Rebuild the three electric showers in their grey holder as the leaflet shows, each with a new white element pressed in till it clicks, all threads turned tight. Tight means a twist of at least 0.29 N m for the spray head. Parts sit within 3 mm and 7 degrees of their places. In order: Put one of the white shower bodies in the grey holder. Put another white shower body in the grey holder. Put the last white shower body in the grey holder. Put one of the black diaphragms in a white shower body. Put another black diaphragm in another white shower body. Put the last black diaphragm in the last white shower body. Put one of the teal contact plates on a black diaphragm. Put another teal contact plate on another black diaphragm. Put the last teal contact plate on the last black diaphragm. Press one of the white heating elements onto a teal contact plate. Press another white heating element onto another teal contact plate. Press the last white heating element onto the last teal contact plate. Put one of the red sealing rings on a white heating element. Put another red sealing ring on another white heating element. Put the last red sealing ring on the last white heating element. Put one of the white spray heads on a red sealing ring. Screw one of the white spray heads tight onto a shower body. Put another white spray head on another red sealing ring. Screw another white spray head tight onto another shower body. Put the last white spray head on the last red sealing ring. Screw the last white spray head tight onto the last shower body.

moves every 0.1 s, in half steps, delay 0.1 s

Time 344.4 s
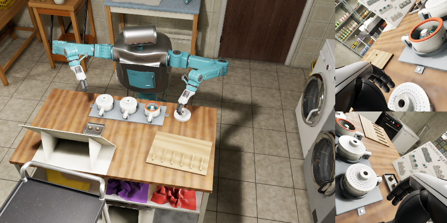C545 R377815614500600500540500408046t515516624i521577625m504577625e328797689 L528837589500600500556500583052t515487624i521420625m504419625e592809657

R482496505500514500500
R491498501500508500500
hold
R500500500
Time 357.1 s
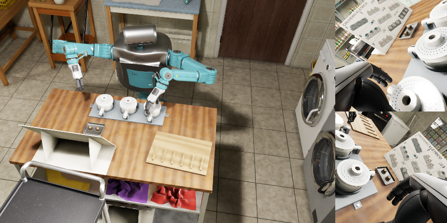C545 R373814615500600500528500404046t515516624i521577625m504577625e328797691 L484830584500600501562499578086t522503625i521402625m504402625e567800624

L461506437t494501500e458496471
L439506454t494498500e442492465
L427504482t495496501
L425502511t497494501
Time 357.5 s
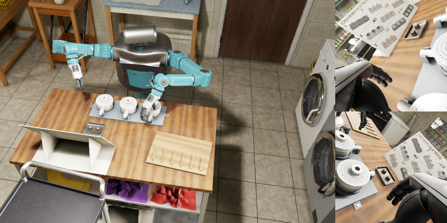C545 R373814615500600500528500404046t515516624i521577625m504577625e328797691 L473831572501600501562499578092t514509623i521402625m504402625e555798616

L438504541t499494501
L456504562t502494501
L484506575
L511506575t505496501
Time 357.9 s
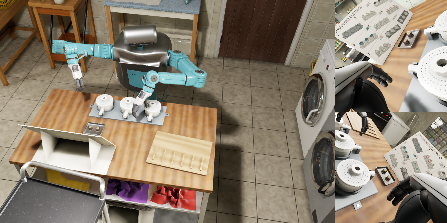C545 R373814615500600500528500404046t515516624i521577625m504577625e328797691 L464831581501600500562500578088t510505624i521402625m504402625e549797614

L541506562t506496502e549498525
L560506544t507497502e564504533
L569500515t508499501e567510537
L566494490e556508535
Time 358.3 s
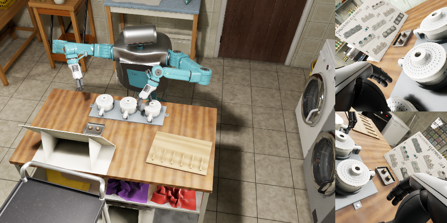C545 R373814615500600500528500404046t515516624i521577625m504577625e328797691 L474830592500600500562500578083t515500626i521402625m504402625e561797620

L544494486t504503499
L517496493t500503499
Lt497503499
hold
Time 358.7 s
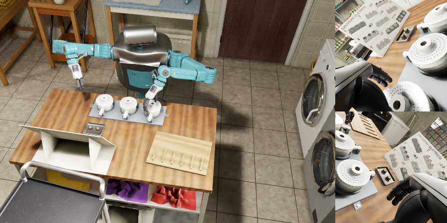C545 R373814615500600500528500404046t515516624i521577625m504577625e328797691 L480829590500600500562500578086t518503625i521402625m504402625e566798623

L501500502500496500500t497497500i500503500m500503500
L507498510500484500500t499491500i500509500m500509500
L514498517500468500500t499488500i500512500m500512500
L512498514500450500500t500488500i500512500m500512500
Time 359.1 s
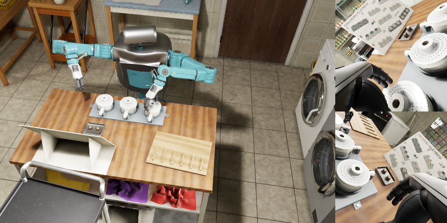C545 R373814615500600500528500404046t515516624i521577625m504577625e328797691 L481829591500600500556500583076t515499625i521408625m504407625e566797624

L503500505500434500500t500489500i500512500m500512500
L498500501500428500500t500496500i500503500m500501500
L498502501500432500500t501484498i500510499m500505499e445468477
L500502500500456500500t500498500i500502500m500503500
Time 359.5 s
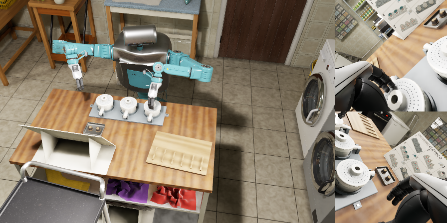C545 R373814615500600500528500404046t515516624i521577625m504577625e328797691 L482829593500600500506500600053t515486624i521420625m504417625e557791620

Lt500495500i500505500m500503500
Lt499504501i500498501m500502501
Lt499499500i500502500m500502500
Lt500493500i500507500m500508500
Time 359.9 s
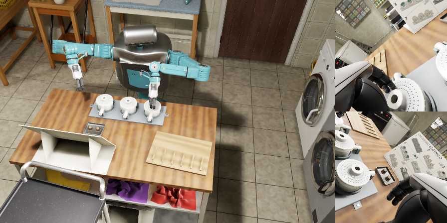C545 R373814615500600500528500404046t515516624i521577625m504577625e328797691 L482829593500600500499500600046t515483625i521422626m504421625e555790619

Lt500488500i500512500m500512500
Lt500489500i500511500m500512500
Lt500501500i500505500m500505500
Lt500499499i500503499m500500499
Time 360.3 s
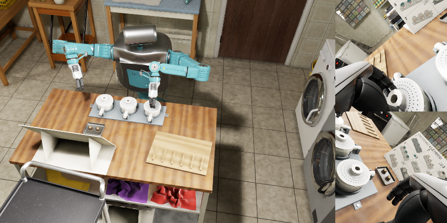C545 R373814615500600500528500404046t515516624i521577625m504577625e328797691 L482829593500600500499500600032t515478625i521431626m504432625e555790619

Lt501484496i500511497m500504498
L500500500t503468490i500519494m500508497
Lt505460484i499526491m500512496
Li499526490
Li498527490m501512496
hold
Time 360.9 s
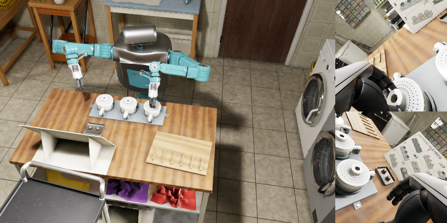C545 R373814615500600500528500404046t515516624i521577625m504577625e328797691 L482829593500600500499500600027t515474624i522432626m504433625e555790619

hold
Lt504464485i500526490
L500500500500502500500t504467487i500524491m501510496
L500502500500520500500t503469488i500523492
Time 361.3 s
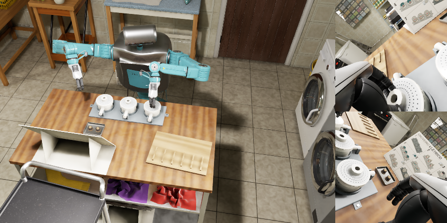C545 R373814615500600500528500404046t515516624i521577625m504577625e328797691 L482829593500600500499500600027t515474624i521431626m504433625e555790619

L500504500500542500500t503470489i499522493m500509497
L500504500500552500500t502471490
L500506500502554499500
L500508500502554499500i499521493m501508497
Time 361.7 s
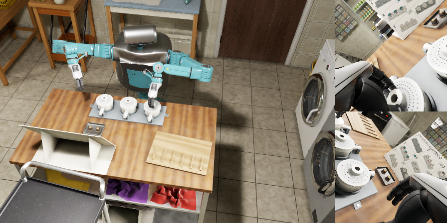C545 R373814615500600500528500404046t515516624i521577625m504577625e328797691 L482829593500600499528501596027t516475624i521431626m503433625e563794622

L500508500500554500500
L500508500500554500500e529520517
L500508500502552499500t502469489i500523493m501509497e521516512
L500508500502552499500t502468488i500524492e518520509
